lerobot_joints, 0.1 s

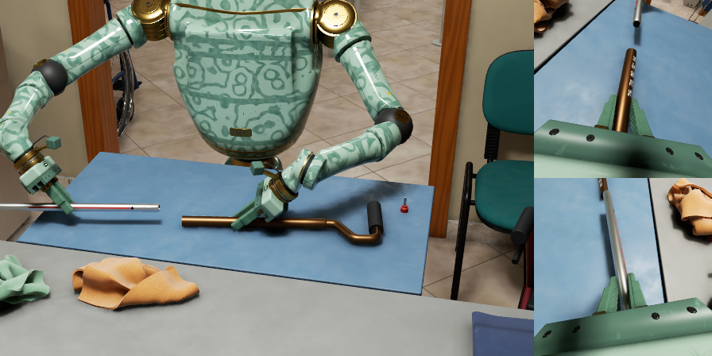R joints 64 51 -54 66 -99 90 -126, 579 -313 847, 10 65 -76, 97 12 23, 18. L joints 54 35 -57 89 -107 67 -71, 530 70 817, 8 -75 -65, -99 -11 1, 23. Torso joints 269. Base. Camera 2078 419 1780, -87 -16 -47, -17 98 -1
{"right_j1.pos": 64.3, "right_j2.pos": 50.6, "right_j3.pos": -54.4, "right_j4.pos": 66.4, "right_j5.pos": -99.2, "right_j6.pos": 90.0, "right_j7.pos": -125.5, "right_grip.pos": 16, "left_j1.pos": 54.3, "left_j2.pos": 35.2, "left_j3.pos": -56.6, "left_j4.pos": 88.7, "left_j5.pos": -107.1, "left_j6.pos": 66.6, "left_j7.pos": -70.6, "left_grip.pos": 21, "t1.pos": 268.9, "forward.pos": 0.0, "left.pos": 0.0, "turn_left.pos": 0.0}

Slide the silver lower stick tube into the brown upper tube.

{"right_j1.pos": 64.4, "right_j2.pos": 50.7, "right_j3.pos": -54.4, "right_j4.pos": 66.5, "right_j5.pos": -99.4, "right_j6.pos": 90.0, "right_j7.pos": -125.4, "right_grip.pos": 0, "left_j1.pos": 54.3, "left_j2.pos": 35.3, "left_j3.pos": -56.6, "left_j4.pos": 88.5, "left_j5.pos": -106.9, "left_j6.pos": 66.6, "left_j7.pos": -70.9, "left_grip.pos": 0, "t1.pos": 269.0, "forward.pos": 0.0, "left.pos": 0.0, "turn_left.pos": 0.0}
